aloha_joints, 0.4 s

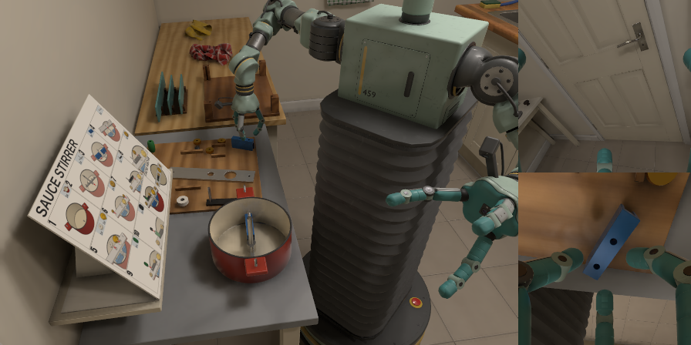R joints 92 123 -121 139 -136 80 -27, 133 -465 75, 6 3 -100, -91 -40 -7, 46, tips 0 -31 147, 27 15 147, -27 16 147. L joints 19 48 6 139 63 -67 135, 517 286 395, 94 -34 -7, -33 -94 7, 142, tips 0 82 147, 71 -41 147, -71 -41 147. Torso joints 406. Base. Camera 926 350 788, -57 -54 -62, -67 74 -3
[0.326, 0.840, 0.113, 2.418, 1.103, -1.176, 2.365, 1.00, 0.000, 0.082, 0.147, 0.071, -0.041, 0.147, -0.071, -0.041, 0.147, 1.600, 2.146, -2.115, 2.430, -2.380, 1.399, -0.463, 0.32, 0.000, -0.031, 0.147, 0.027, 0.015, 0.147, -0.027, 0.016, 0.147, 0.406, 0.000, 0.000, 0.000]

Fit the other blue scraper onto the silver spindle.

[0.326, 0.840, 0.112, 2.417, 1.103, -1.176, 2.364, 1.00, 0.000, 0.082, 0.147, 0.071, -0.041, 0.147, -0.071, -0.041, 0.147, 1.611, 2.135, -2.141, 2.420, -2.391, 1.389, -0.442, 0.33, 0.000, -0.031, 0.147, 0.027, 0.016, 0.147, -0.027, 0.015, 0.147, 0.406, 0.000, 0.000, 0.000]
